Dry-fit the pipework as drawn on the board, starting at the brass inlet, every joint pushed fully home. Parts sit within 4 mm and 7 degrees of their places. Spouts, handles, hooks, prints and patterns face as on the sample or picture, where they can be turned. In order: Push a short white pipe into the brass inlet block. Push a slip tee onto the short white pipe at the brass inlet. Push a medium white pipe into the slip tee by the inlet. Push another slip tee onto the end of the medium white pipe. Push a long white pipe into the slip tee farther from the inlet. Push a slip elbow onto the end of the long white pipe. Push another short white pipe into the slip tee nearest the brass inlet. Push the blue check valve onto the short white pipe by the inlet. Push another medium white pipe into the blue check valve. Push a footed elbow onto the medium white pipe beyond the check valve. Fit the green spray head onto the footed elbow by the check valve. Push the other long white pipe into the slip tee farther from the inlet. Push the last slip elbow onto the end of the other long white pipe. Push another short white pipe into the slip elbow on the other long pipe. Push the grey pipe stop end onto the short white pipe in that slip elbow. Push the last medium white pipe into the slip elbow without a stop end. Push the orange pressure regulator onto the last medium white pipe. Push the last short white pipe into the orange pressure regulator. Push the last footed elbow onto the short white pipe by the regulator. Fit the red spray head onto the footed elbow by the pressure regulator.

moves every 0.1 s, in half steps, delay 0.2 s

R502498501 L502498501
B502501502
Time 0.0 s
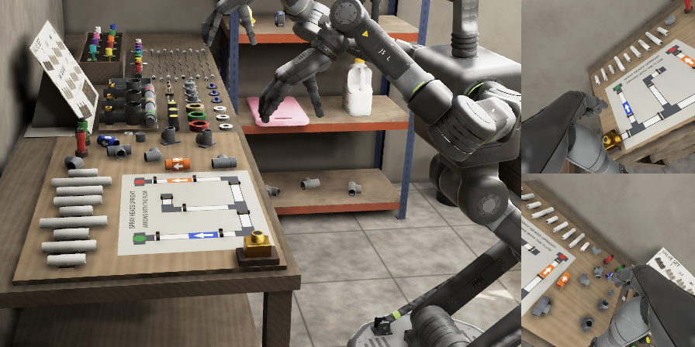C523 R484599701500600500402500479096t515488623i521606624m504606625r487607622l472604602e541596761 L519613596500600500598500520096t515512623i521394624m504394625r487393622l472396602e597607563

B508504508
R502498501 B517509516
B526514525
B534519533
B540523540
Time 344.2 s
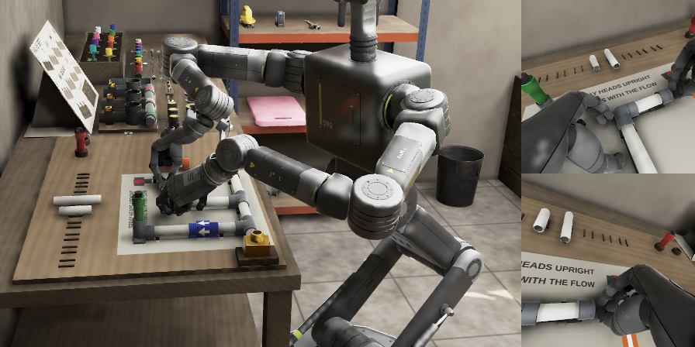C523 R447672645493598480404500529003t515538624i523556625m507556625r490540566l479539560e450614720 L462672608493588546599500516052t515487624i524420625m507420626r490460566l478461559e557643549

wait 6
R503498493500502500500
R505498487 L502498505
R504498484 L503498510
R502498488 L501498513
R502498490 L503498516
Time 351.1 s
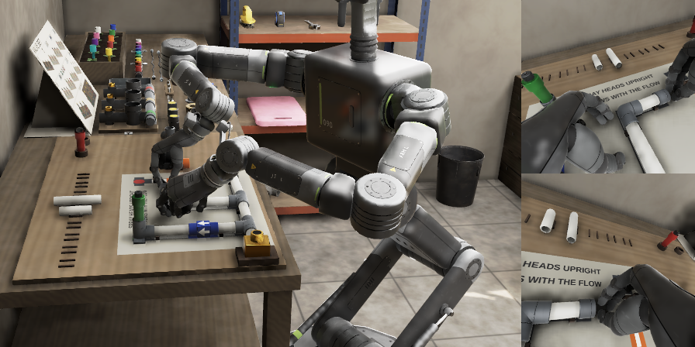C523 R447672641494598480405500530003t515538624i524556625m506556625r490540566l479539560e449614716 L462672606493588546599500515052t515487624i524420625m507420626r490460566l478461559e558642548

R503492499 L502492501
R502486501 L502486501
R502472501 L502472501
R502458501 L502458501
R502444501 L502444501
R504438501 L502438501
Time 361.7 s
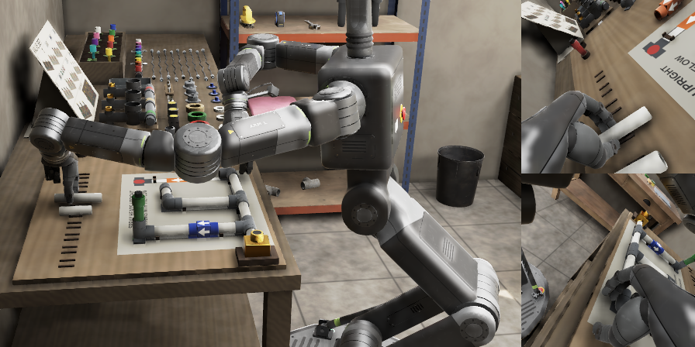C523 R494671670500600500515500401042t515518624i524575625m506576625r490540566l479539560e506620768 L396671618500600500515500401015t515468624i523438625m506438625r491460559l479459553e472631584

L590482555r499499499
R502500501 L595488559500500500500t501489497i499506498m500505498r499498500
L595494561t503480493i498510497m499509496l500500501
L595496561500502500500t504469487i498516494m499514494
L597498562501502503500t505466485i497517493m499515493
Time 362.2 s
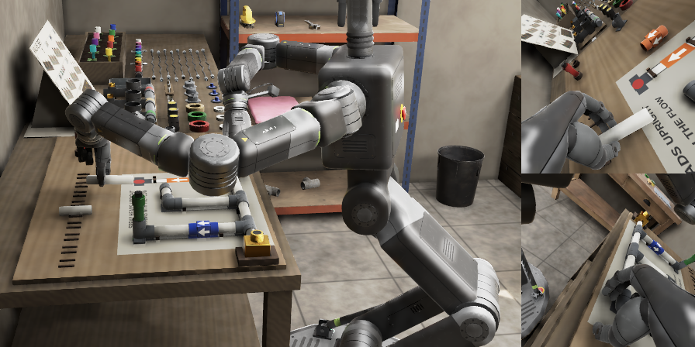C523 R494671670500600500515500401042t515518624i524575625m506576625r490540566l479539560e506620768 L415664630499600499515499401016t515470624i524439625m507438625r490459556l478458551e482632570

L595498559i497518493m499515493e522494476
L597498560t504468486r500499499l500500499e518492481
L595498559t504471488i498516494m499514494
L594504558500502500500t503475490i499515495m500512495
L586508556t503478492i499512496m500510496
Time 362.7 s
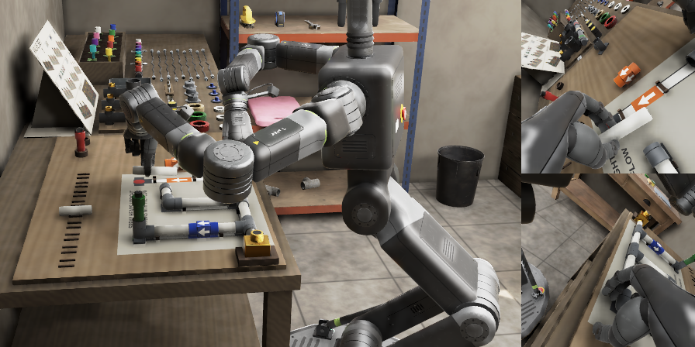C523 R494672670500600500515500401042t515518624i524575625m506576625r490540566l479539560e506620768 L439664645497600499514500401014t515468624i523439625m506438625r490457557l478458551e488631562

L571512546t502481494i499511497m500508497
L553516535t502484495i498509497m500507497
L533518521t502487496i498508497m500506498
L516516508t502489497i499506498m500505498
L506508502i499506498m499504498
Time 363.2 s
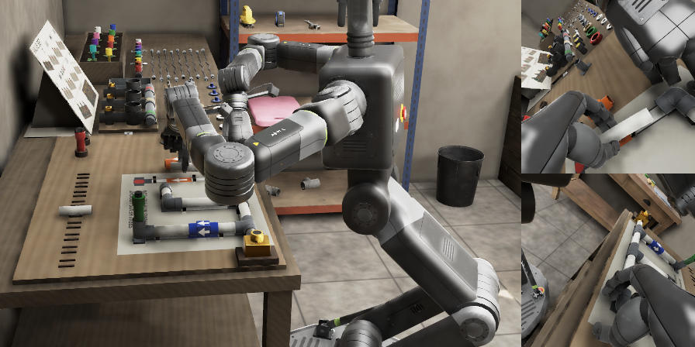C523 R494672670500600500515500401042t515518624i524575625m506576625r490540566l479539560e506620768 L459667657497600499513500401015t515469624i524439625m506438625r490457556l478458551e488633562

Lt502484495i499509497m499507497
Lt502481494i498510497
Lt502479493i498511496m500508497
Lt502478492i498512496m500509496
L502502501
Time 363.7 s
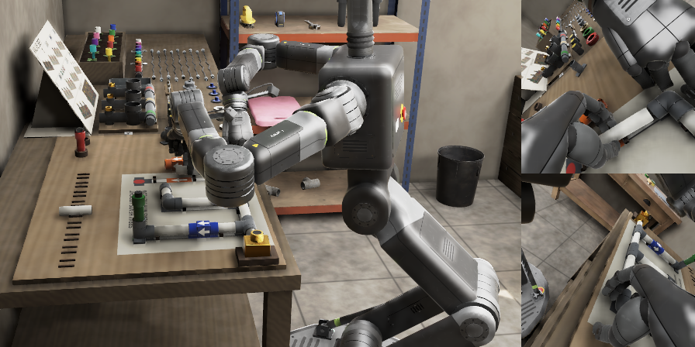C523 R494672670500600500515500401042t515518624i524575625m506576625r490540566l479539560e506620768 L461670658497600499513500401015t515469624i524439625m506438625r490457556l478458551e489634562

R499498502 L499506502501498498500t502480493i498511496
L499508502501496496500m499509497
R497496501 L501506503500498496500
R497496501 L502504501499498497500t502481494m499508497
R496496500 L502500501501498498500t502482494
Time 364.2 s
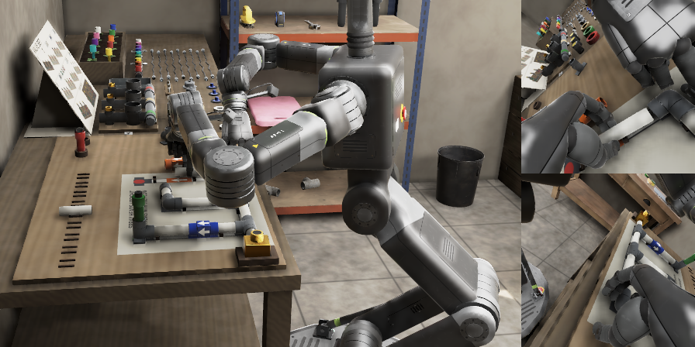C523 R493672670500600500515500401042t515518624i524575625m506576625r490540566l479539560e506620768 L460671658499600500515500401015t515469624i523439625m507438625r490457556l478458551e489634562

L506498502t502483495i499510497
R500498500 L510498502t502484495m500507497
R497498501 L512498502i499509497
R496498500 L514498503500496500500t502485495m500506497
R496498500 L514498503i499508497m500506498
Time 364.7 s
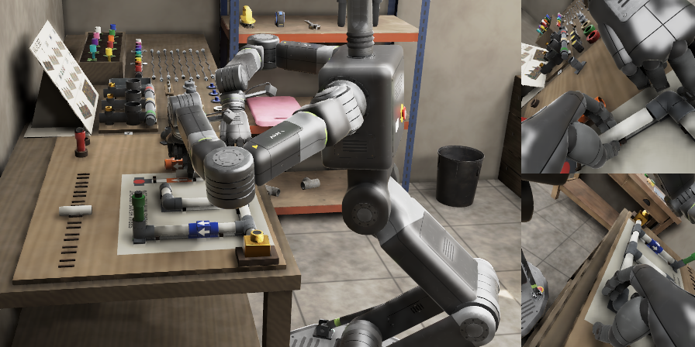C523 R492671670500600500515500401042t515518624i524575625m506576625r490540566l479539560e506620768 L461672658500600500516500401015t515469624i523439625m506438625r490457556l478458551e489635562

L516498504t503486496
L516498504t504483495i499509497m499507498
Rm499499500 L514498503500500500500t504481494i498510497m499508497
R504496501499502502500 L507498503t505481494
R508496501 L502498501499502497500
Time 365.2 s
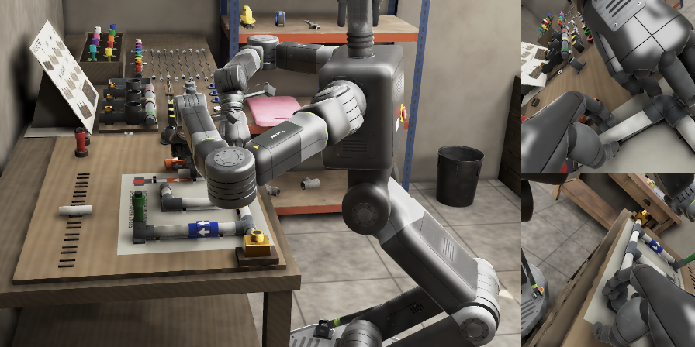C523 R492671670501600500516500401042t515518624i524575625m507576625r490540566l479539560e506620767 L463672659500600500518500402015t513469624i524439625m506438625r490457556l478458551e489634562

R507498503 Lt505482494
Rm499500500 Lt505483495
hold
Lt504484495i499509497m500507497
Lt503488497i500507498m500505498
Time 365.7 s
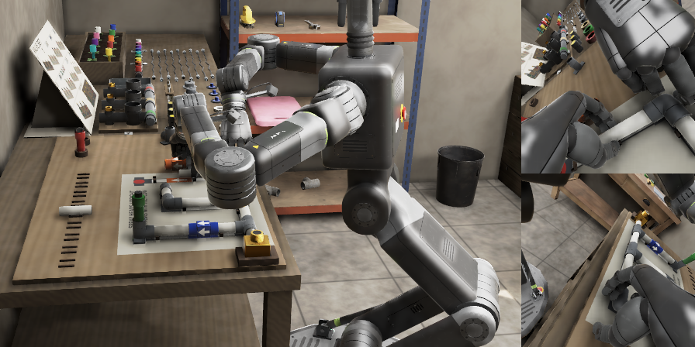C523 R493671670500600500515500401042t515518624i524575625m506575625r490540566l479539560e506620768 L463672658501600500517500401016t514470624i524439625m506438625r490457556l478458551e489635562

Lt501496499i500502499m500502499
Lt500501500i500499500m500499500
Lt500501500i499498500m500498500
Lt500501500i499498500m500498500
Lt500502500i500498500m500498500
L501498503t501505500i500494500m500494500r500501501l500501501
Lt501511500i500489500m500489500r500500503
Lt501509500i500490500r500501505l501502505
Li501494500r500503505l501501504
Lr500502506l501501506
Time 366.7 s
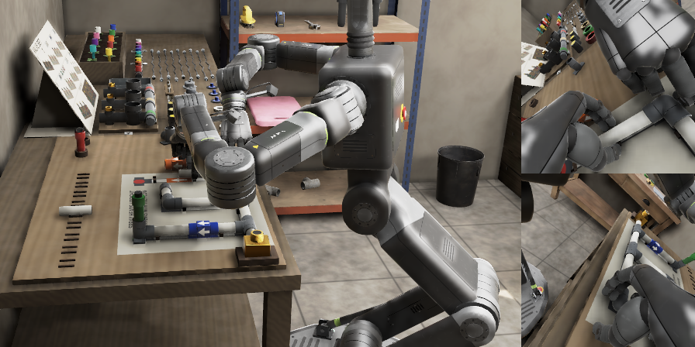C523 R493671670500600500515500401042t515518624i524575625m506575625r490540566l479539560e506620768 L463672659501600500517500401030t515476624i523431625m506430625r490457557l477459551e489635562

hold
Ll501501504
Rm501500500 Lr500500502l500500502
hold
L502492501
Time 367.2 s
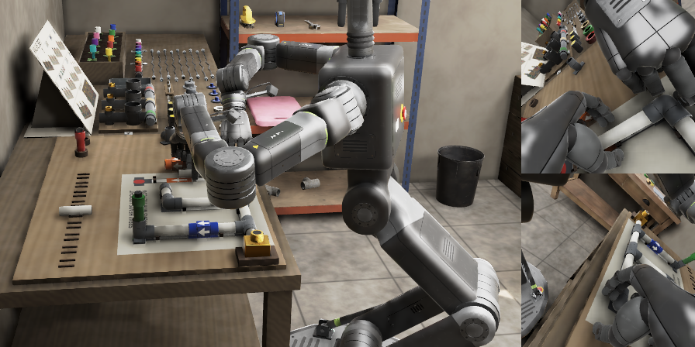C523 R493671670500600500515500401042t515518624i524575625m506575625r490540566l479539560e506620768 L463672659501600500517500401042t515482624i524425625m506425625r490459565l479461559e489635562

L502486501
L499472497l501500500
L492462493501500496500
L473464481502502488500
L455476471503502482500
L445494465504502478500
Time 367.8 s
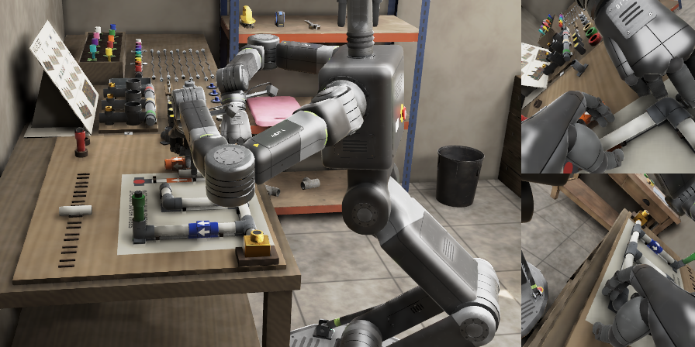C523 R493671670500600500515500401042t515518624i524575625m507575625r490540566l479539560e506620768 L462668658501600500517500401042t515482624i524425625m506425625r490460566l479461560e489633562

L447508465504502478500
L463522473504502484500
L481532487501502492500e499506502
L495528496
L500516500
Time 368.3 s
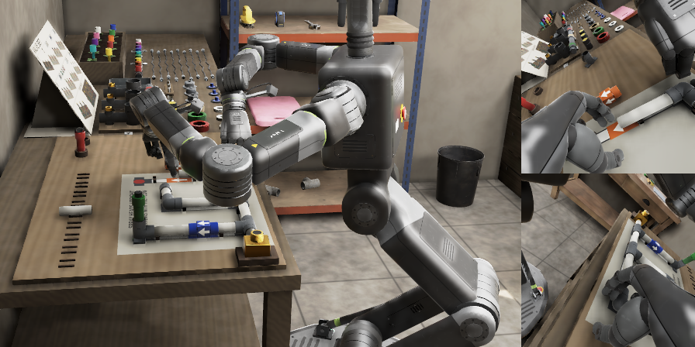C523 R493671670500600500515500401042t515518624i524575625m507575625r490540566l479539560e506620768 L450667650519598503515500401042t515482624i524425625m506425625r490460566l479461560e488634563

L502506501
hold
hold
hold
R502498501 L507498503
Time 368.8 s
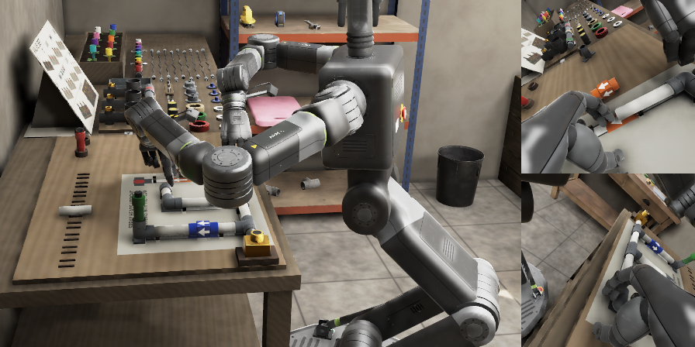C523 R493671670500600500515500401042t515518624i524575625m507575625r490540566l479539560e506620768 L449671649520598503515500401042t515482624i524425625m506425625r490460566l479461560e488635563

R498498499 L514498503
R489498500 L522500504501500498500
R481498499m499500500 L526500503
R481498499 L526500503
R484498498 L526500505i502499500
R483498500 L528502506i502499500
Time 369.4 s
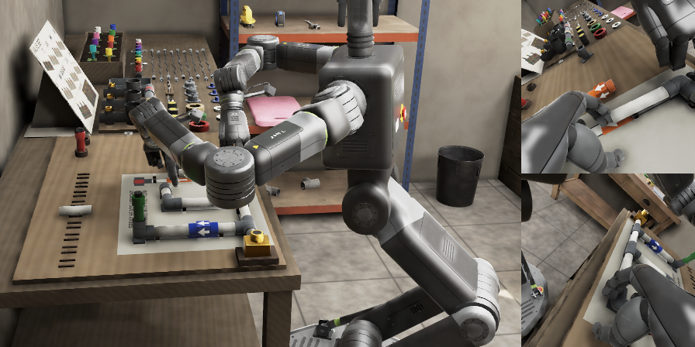C523 R491671669501600500515500401042t515518624i524575625m508575625r490540566l479539560e506621767 L452672649520598504516500401042t515482624i522425625m506425625r490460566l479461560e489635562

R483498500 L528504506i503499500
Rm496501501 L528506506
R485498499 L530506507i505500501
Rm495501501 L530506507i506500501
Rm494501501 L531506507i507501501
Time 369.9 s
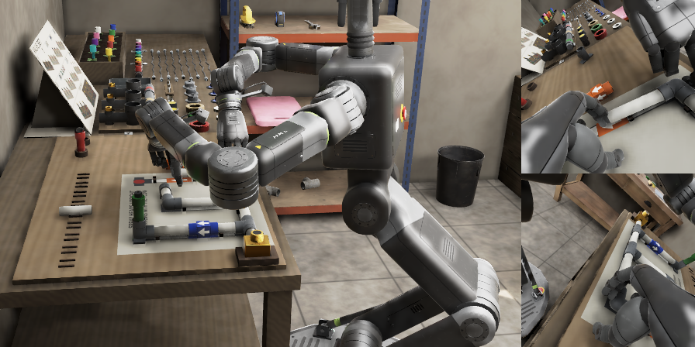C523 R491671669502600500517500401042t515518624i524575625m510575625r490540566l479539560e506621767 L454671650520598504518501402043t515482624i519424625m506424625r490460566l479461560e491634561

R479498499 L531506507i508502500
R475498499m493501500 L532506506i508503500
R475500499 L528506506i508503500
Rm492501500 L528508506i508504500
hold
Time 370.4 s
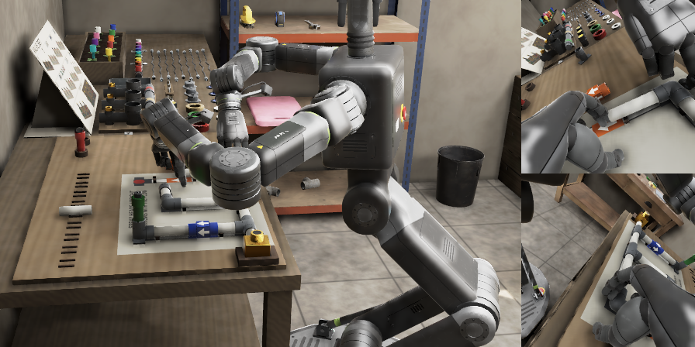C523 R491671669502600500518500402042t515518624i524575625m510575625r490540566l479539560e505621766 L456672650519598505519501402044t515482624i520422625m506424625r490460566l479461560e492634560

Rm491501501 Li509505500
hold
R477498500m491501501 L524506505i509506500
R489500502m490501501 L514506503i509506500
R500502504 L501504503i509507500
R512502507m491501500 L491502501i509507499
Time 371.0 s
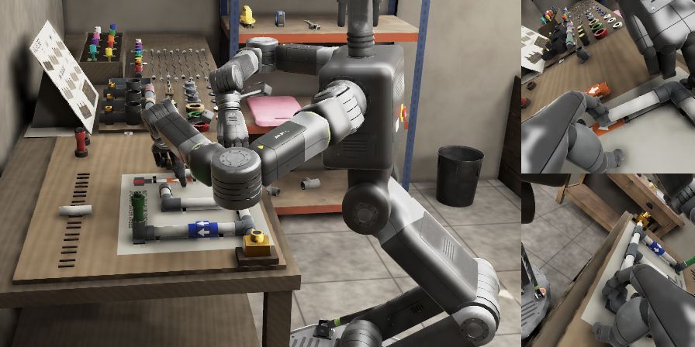C523 R491671669503600500519500402042t515518624i524575625m508575625r490540566l479539560e505622766 L456672650519598505520501402043t515482624i521423625m506424625r490460566l479461560e492634560

R519500507m493501500e507486515 L484500498498508499500
R517500506m495501500 L487498500i505502499
R514498503m499501500 L493494502i501500500
Rm504500500 L497494501i497497501
Rm507500500 Li494495501
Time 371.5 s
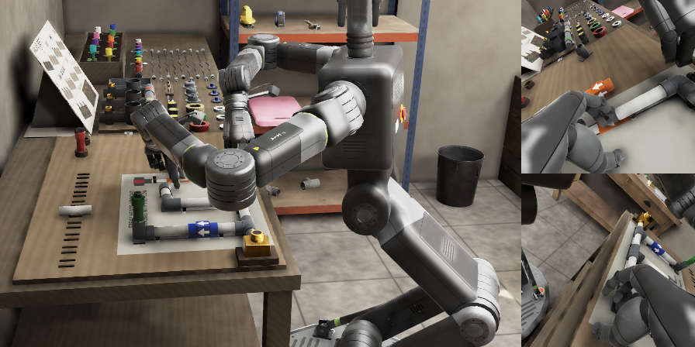C523 R495671670500600500516500401042t515518624i524575625m498576625r490540566l479539560e507620769 L452673649521598504516500401040t515482624i531430625m506424625r490460566l479461560e489636562

Rm506499500
Rm504499500 Li496497500
Rm503499500 Lt500502500i497497500m500498500
L501492503t500507500i498492500m500492500
Rm501500500 L501484503t500509500i499491500m500491500
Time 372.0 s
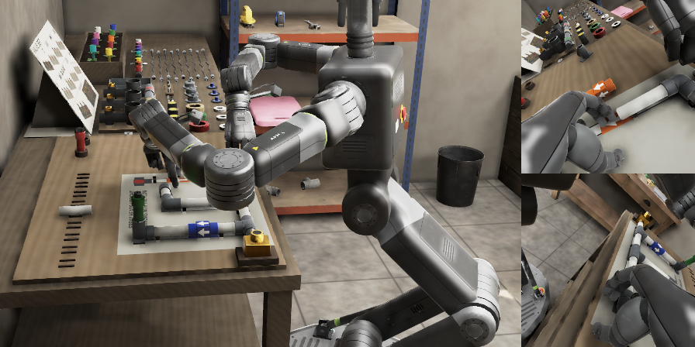C523 R495671670500600500515500401042t515518624i524575625m505576625r490540566l479539560e507620769 L452673649521598503515500401042t515482624i526425626m506424625r490460566l479461560e489635563

L502470511499500502500
L502460524500498506500
L503464548498498512500e474486524
L502474569496496516500
L501486584497496518500
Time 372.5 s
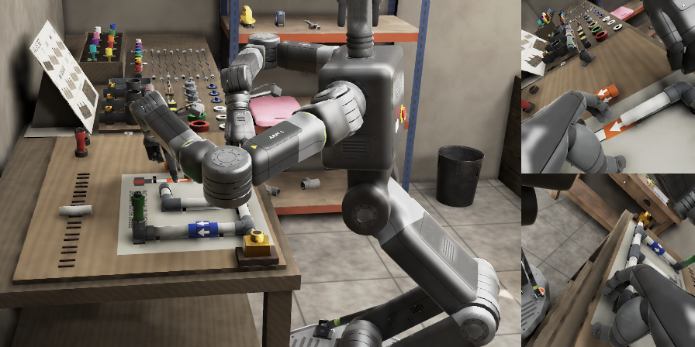C523 R495671670500600500515500401042t515518624i524575625m507575625r490540566l479539560e507620769 L451668652519598503516500401060t515491624i524416625m506415625r490460566l479461560e487634564

L501496584497496518500
L503502572497496518500
L502504556497496514500
L502506535498498510500
L501506520
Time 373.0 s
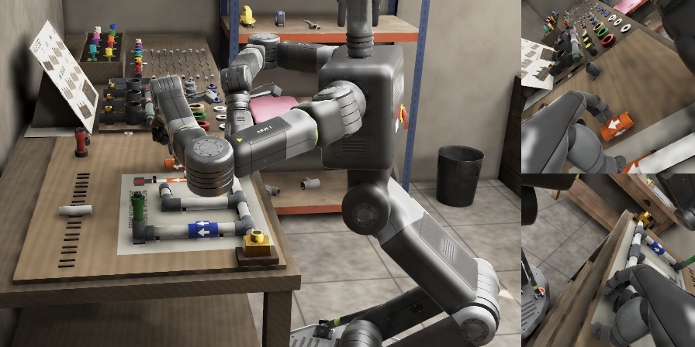C523 R495671670500600500515500401042t515518624i524575625m507575625r490540566l479539560e507620769 L451665671504600501519500402061t515491624i524416625m506415625r490460566l479461560e478634576

hold
L503500503
hold
hold
L503506499t500496500i500503500m500503500
L503514499t500491500i500508500m500508500
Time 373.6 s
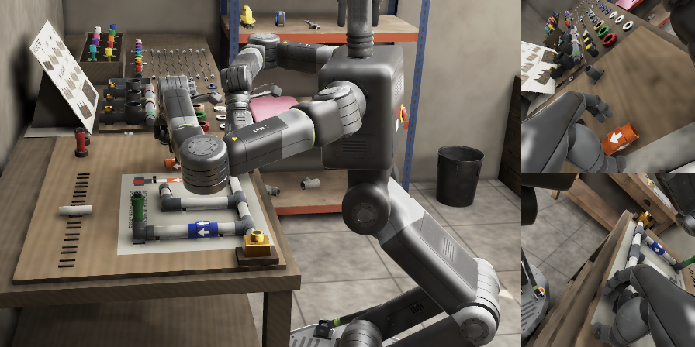C523 R495671670500600500515500401042t515518624i524575625m507575625r490540566l479539560e507620769 L451666675500600500520500402061t515491624i524416625m506415625r490460566l479461560e475635579

L503522499t500487500i500512500m500512500
L502526501t500489500i500512500m500512500
L502522501t500490500i500512500m500512500
L502514501t500491500i500506500m500505500
L502504501t500497500i500505500m500505500
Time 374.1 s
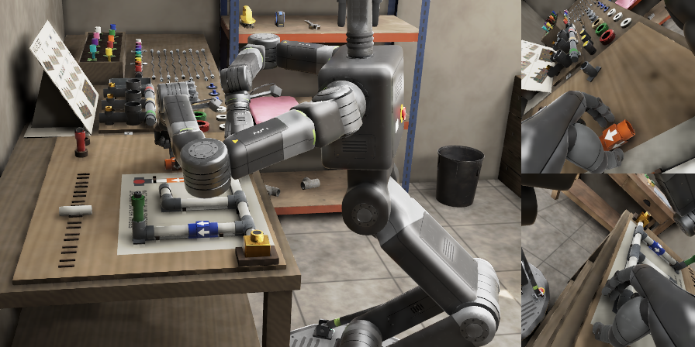C523 R495671670500600500515500401042t515518624i524575625m507575625r490540566l479539560e507620769 L451671675500600500520500402038t515480624i524427626m506427625r490460566l479461560e476637579

Lt500497500
Lt502484495i499510497m500509496r500500499l500500499
Lt504466486i497518494m499516493r500500497l500500497
Lt505462482i497520492m499518491
Lt504467485i498517493m499515493r500500497
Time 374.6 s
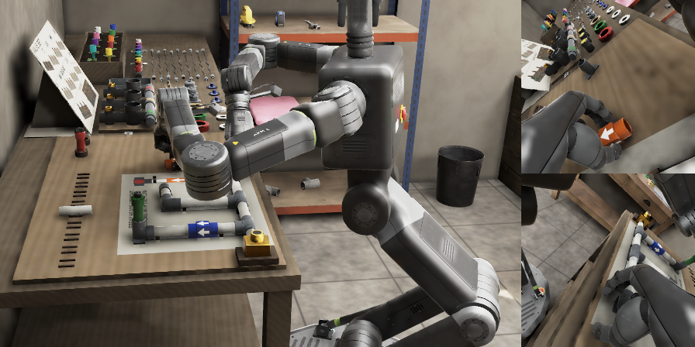C523 R495671670500600500515500401042t515518624i524575625m507575625r490540566l479539560e507620769 L451673675500600500520500402024t515473624i524435626m506434625r490460566l479461559e477638578

Lt503470488i498517494m500514494r500500497l501499498
Lt502474490i498514495m500513495l501499498
L504494501t502479493i498512497m500510496r500500497l501499498
L502486501t501482494i499510497m500508497l500500498
L501470496t501485496i499509498m500507498r500499497l500500498
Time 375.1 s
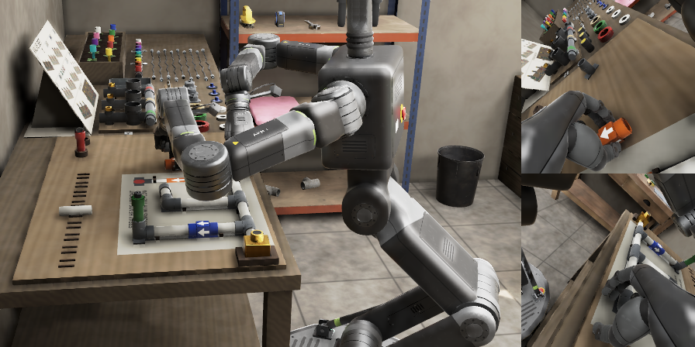C523 R495671670500600500515500401042t515518624i524575625m507575625r490540566l479539560e507620769 L451673675500600500520500402021t515471624i524435625m506435625r490460561l479460555e477638578

L500458489t500488497i499508498m500506498l500500498
L497460467500502500500t500489497i499507498r500499498l500499498
L496472443500504500500m500505498r500499498
L491486426500504500500t501485496i499508498m500507498l500499499
L492500429500506500500t502478493i499511497m500510496r499499499e539488448
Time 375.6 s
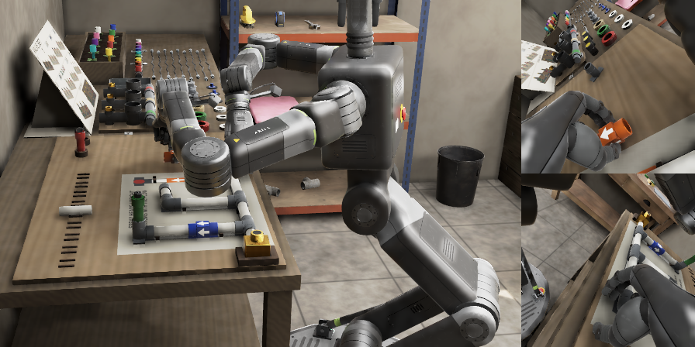C523 R495671670500600500515500401042t515518624i524575625m507575625r490540566l479539560e507620769 L450666672500600500519500402023t515473624i524435625m506434625r490459558l479459552e477635576

L493514444t503475491i498512496m500511495r499499499
L496524464t503476492
L500522483498502499500t503475492i498514496m499512496
L500514494m499512496
Lt503476492i499513496r500499500
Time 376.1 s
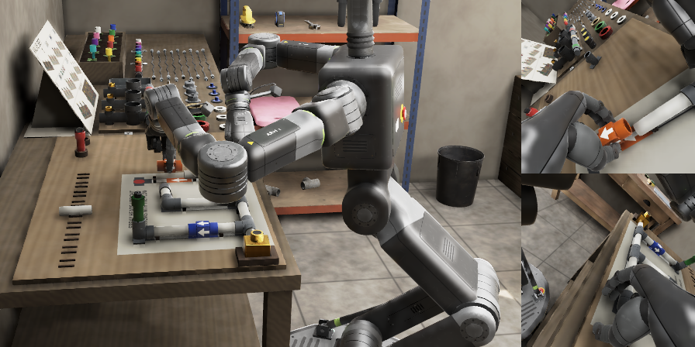C523 R495671670500600500515500401042t515518624i524575625m507575625r490540566l479539560e507620769 L448668656500600501516501401022t515472624i523435625m507435625r490458556l478458551e486633565

L502500501t502480494i498511497m499510496
Lt502485496i499509497m500508497
Lt501488497i499507498m500506498
Lt501491498i499505498m500504498
L503504503502498501500t501492498i499504499m500504499
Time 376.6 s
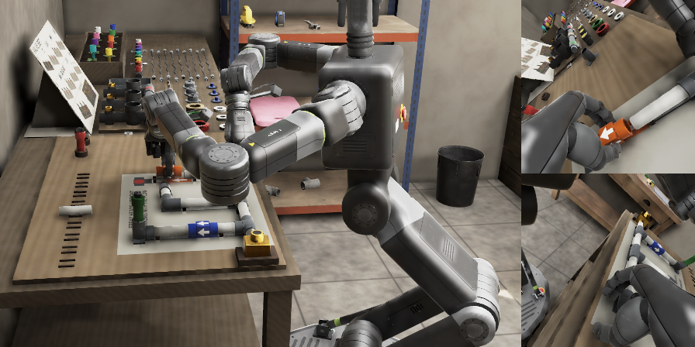C523 R495671670500600500515500401042t515518624i524575625m507575625r490540566l479539560e507620769 L448670655500600500515500401022t515472624i524435626m506435625r490457556l478458551e486634565

R499496502 L505508504
R496496500 L505510504t502486496i499507498m500506498
R494496500 L506508502500498500500t502481495i499510498m499509497
R492498499 Lt502480494i499511497
R491498501 L504502501t502480494m499510496
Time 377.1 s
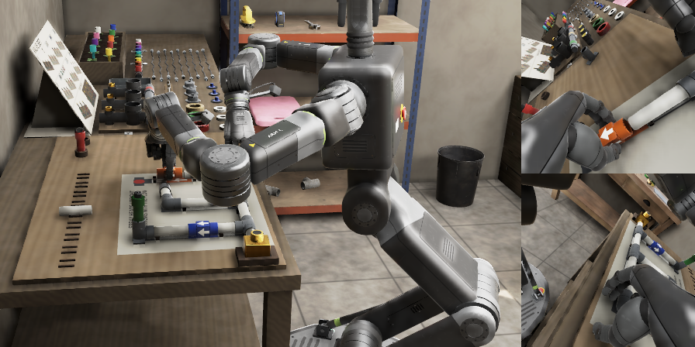C523 R495671670500600500515500401042t515518624i524575625m507575625r490540566l479539560e507620769 L448672656500600501516501401023t515473624i524435625m507435625r490457556l478458551e487634564

R496498500 L507500503t502482495i498510497m500509497
R497498501 L511498504t502484496i498509497m500508497
R497498501 L511496504500498500500t501486496i499508497m500507497
R496498500 L511498504t501487497i499507498m499506498
R496498500 L513498505500498500500t501488497i499506498m499505498
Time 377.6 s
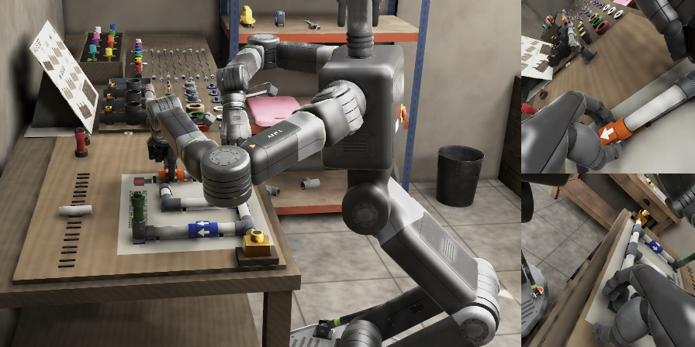C523 R493671670500600500515500401042t515518624i524575625m507575625r490540566l479539560e506620768 L449673656500600501517501401022t515473624i524436626m507435625r490457556l478458551e487635564

R496498500 L515500506t502487497m499506498
Rm499500500 L515500506t504486497
Rm498500500 L513500505501500498500t505485496i500507498m500507497
R502498501 L507500503t506484496m500508497
R508498501 L502500501
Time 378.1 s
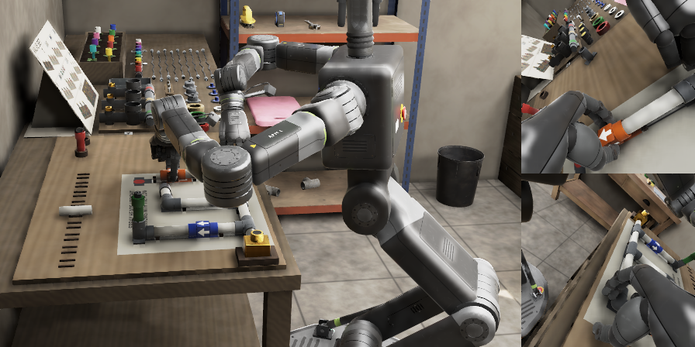C523 R492671670500600500515500401042t515518624i524575625m508575625r490540566l479539560e506620768 L451673657499600501519501402023t512473624i523436625m505435626r490457556l478458551e488635564

hold
R504498501m498501500
L503498503
Rm499501501 Lt505485496m500507497
Rm500501501 Lt504489497i499505498m500505498
Lt501496499i500502499m500502499
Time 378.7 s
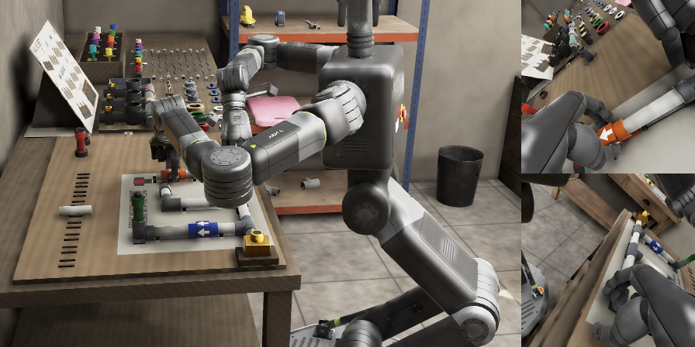C523 R493671670500600500515500401042t515518624i524575625m505575625r490540566l479539560e506620768 L451673657500600501518501402022t514473624i524436625m506435625r490457556l478458551e487635564

Lt500501500i500499500m500499500
Rm500501500 Lt500501500i500499500m500499500
Lt500501500i500498500m500498500
L502498501t500502500i500497500m500497500
Rm500501500 Lt501505500i500494500m500494500r500501501l500501501
Lt501507500i500492500m500492500r500500503l500502504
Rm501501500 Lt501505500r500501504l500501503
Lr500501503l501502503
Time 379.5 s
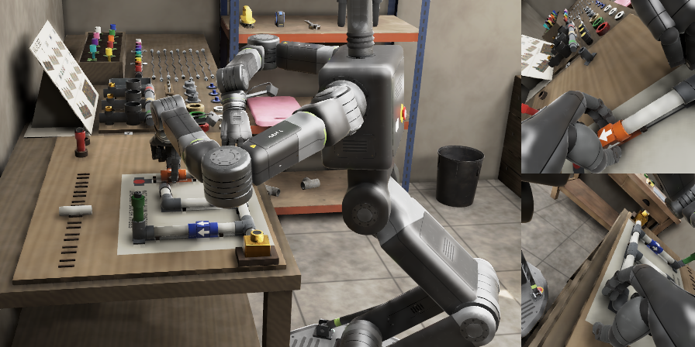C523 R493671670500600500515500401042t515518624i524575625m506575625r490540566l479539560e506620768 L451673657500600501518501402033t514478624i524430625m506429625r490457557l478459552e487635564

Li499498500r500503504l501501504
Lt501500500r500502504l501501504
Ll500499503
Lr500500502l500500502
Rm499500500 Lr500500502
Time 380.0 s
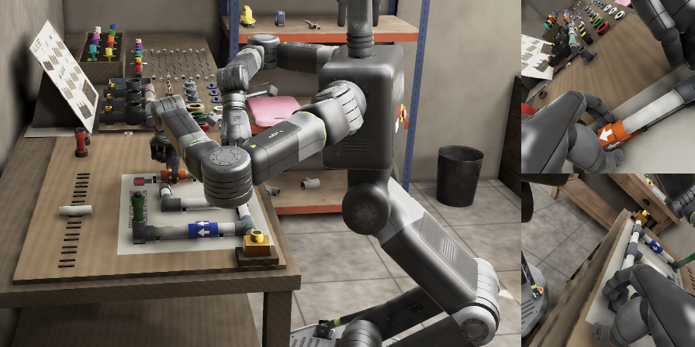C523 R493671670500600500515500401042t515518624i524575625m507576625r490540566l479539560e506620768 L451673657500600501519501402042t515482624i524425625m506425625r490460563l479461558e487635564

L502492501r500500502
L502486501
Rm500499500 L501470498499502502500
L496458494499502504500
L480460480498502510500
L464474465497502514500
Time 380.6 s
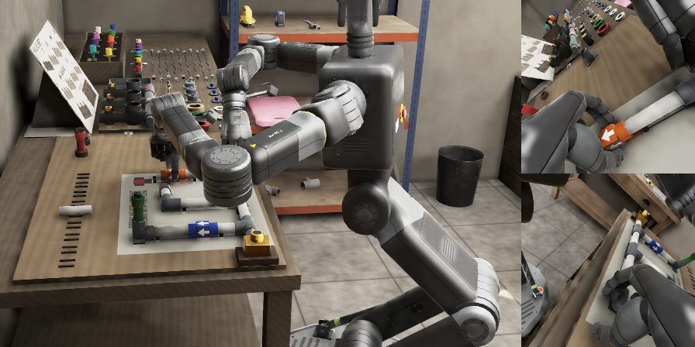C523 R493671670500600500515500401042t515518624i524575625m506576625r490540566l479539560e506620768 L451670656500600501518501402042t515482624i523425625m506425625r490460566l478461560e487634564

L457490456496502518500
L457506456496502518500
L471524470497502514500
L485532484497502507500
L496528494
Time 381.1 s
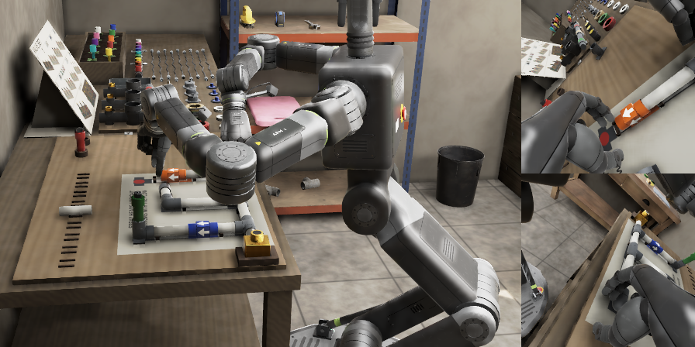C523 R493671670500600500515500401042t515518624i524575625m506575625r490540566l479539560e506620768 L441666648488599499516501401042t515482624i523425625m506425625r490460566l478461560e490632561

L500516500
L503506503
hold
L502498501
L502498501
